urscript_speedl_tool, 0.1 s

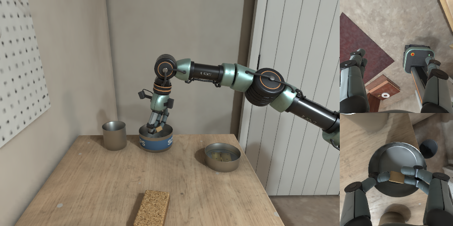R -53 387 750, -17 99 4, 34 3 94, 23, tips 0 -21 130, 12 17 130, -12 21 131. L 759 450 -57, 0 100 0, -72 0 70, 126, tips 0 75 145, 12 -74 147, -12 -74 147. Camera 446, 0 39 92, 100 0 0

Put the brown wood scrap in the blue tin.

speedl(in_tool([-0.010, 0.004, 0.018, 0.00, 0.00, 0.00]), a=5) # right
rq_move(217) # right
set_thumb([0.000, 0.000, 0.000]) # right
set_index([0.000, 0.000, 0.000]) # right
set_middle([0.000, 0.000, 0.000]) # right
speedl(in_tool([0.000, 0.000, 0.000, 0.00, 0.00, 0.00]), a=5) # left
rq_move(0) # left
set_thumb([0.000, 0.000, 0.000]) # left
set_index([0.000, 0.000, 0.000]) # left
set_middle([0.000, 0.000, 0.000]) # left
